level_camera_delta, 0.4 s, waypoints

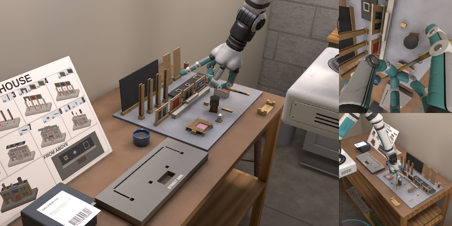R 160 564 1188, -39 92 4, 33 17 -93, 2, tips 0 -9 132, 89 -29 145, 6 7 133, -6 6 132, -100 -33 140. Base. Camera 690, 2 49 87, 100 -4 0

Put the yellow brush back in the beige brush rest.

R597542506514453472498t501504497i500500500m496495495r506496496l500500500 B500500500
